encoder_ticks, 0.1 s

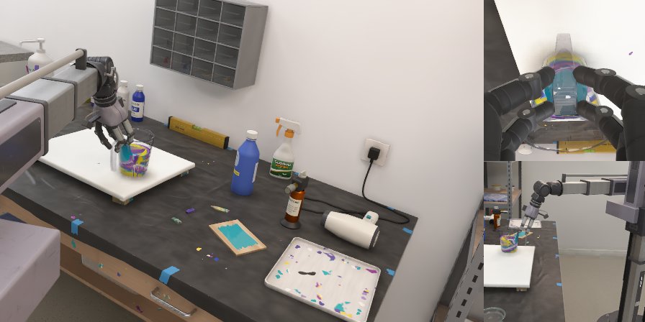R joints -95 146 146 -11 -71 -59, 22 852 163, 15 34 -93, -91 41 1, 14, tips 18 -15 146, 18 15 146, -18 18 146, -18 -17 146. Torso joints 862. Camera 416 -352 691, -2 92 -39, 98 9 16
970,146,146,1927,1240,1373,14,18,-15,146,18,15,146,-18,18,146,-18,-17,146,862

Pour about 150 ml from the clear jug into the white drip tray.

970,146,146,1927,1240,1373,0,18,13,130,18,-26,119,-18,-23,121,-18,24,120,862
